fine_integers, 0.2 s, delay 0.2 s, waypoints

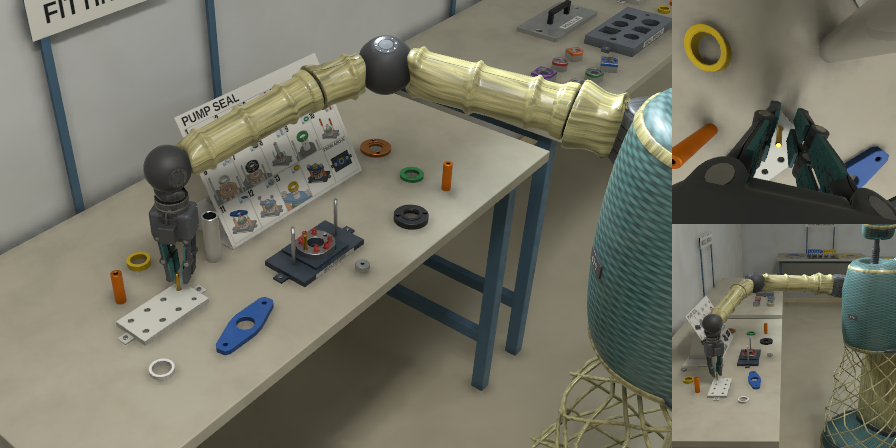R 953 -168 50, 0 0 -100, -99 17 0, 20. Base. Camera 632 1157 1112, 1 -81 -58, -100 -1 0
95276,-16840,5041,-20218,23967,-4,2039,0,0,0

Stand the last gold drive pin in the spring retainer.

95250,-16839,4949,-20395,23970,-17,740,24,1,10
